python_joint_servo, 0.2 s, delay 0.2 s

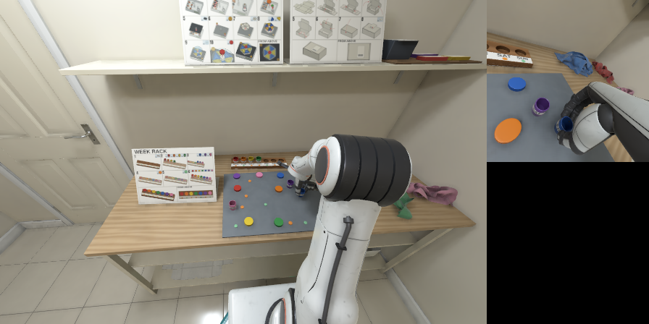R joints 16 17 118 -68 30 83, 596 -226 47, 0 0 -100, 58 -82 1, 28, tips 21 41 176, 34 90 178, 9 90 178, -14 57 86, -30 57 77. Torso joints 458. Base. Camera 27 148 736, 77 -7 -63, -9 -100 0
arm.servo_j([0.283, 0.304, 2.065, -1.187, 0.521, 1.442])
arm.gripper.move(0.028)
arm.move_thumb(0.021, 0.041, 0.176)
arm.move_index(0.034, 0.090, 0.178)
arm.move_middle(0.009, 0.090, 0.178)
arm.move_ring(-0.014, 0.057, 0.086)
arm.move_little(-0.030, 0.057, 0.077)
torso.move(0.458)
base.move(0.000, 0.000, 0.000)

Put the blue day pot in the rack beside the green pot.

arm.servo_j([0.270, 0.262, 2.016, -1.051, 0.570, 1.250])
arm.gripper.move(0.013)
arm.move_thumb(0.022, 0.052, 0.173)
arm.move_index(0.033, 0.084, 0.176)
arm.move_middle(0.009, 0.084, 0.176)
arm.move_ring(-0.015, 0.059, 0.081)
arm.move_little(-0.030, 0.059, 0.072)
